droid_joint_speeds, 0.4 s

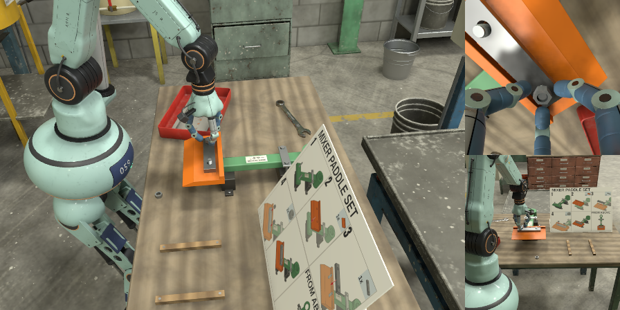R joints 2 8 124 1 40 -132, 363 -14 125, 0 0 -100, -63 78 0, 29, tips 0 -22 146, 20 12 147, -19 11 146. Torso joints 274. Base. Camera 683 -880 783, -22 75 -62, 97 24 -4

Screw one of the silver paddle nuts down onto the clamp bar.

[0.00, 0.00, 0.00, 0.00, 0.00, 0.00, 0.88, 0.000, 0.019, 0.000, -0.016, -0.010, 0.000, 0.015, -0.009, 0.000, 0.000, 0.000, 0.000, 0.000]
